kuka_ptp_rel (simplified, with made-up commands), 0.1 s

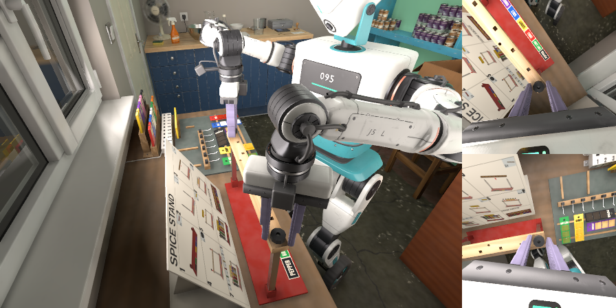R joints 114 33 -94 102 111 -95 -67, 424 -125 256, 0 -1 -100, -69 -72 1, 38. L joints 102 27 -86 55 94 -104 65, 593 241 257, 0 0 -100, -58 81 0, 38. Torso joints 352. Base. Camera 826 418 664, -47 -65 -60, -80 60 -3

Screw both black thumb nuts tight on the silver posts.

R: PTP_REL {A1 -1.02, A2 0.02, A3 1.29, A4 0.05, A5 -0.69, A6 -0.81, A7 -11.75}
L: PTP_REL {A1 0.29, A2 0.04, A3 -0.69, A4 0.17, A5 0.44, A6 0.29, A7 12.17}
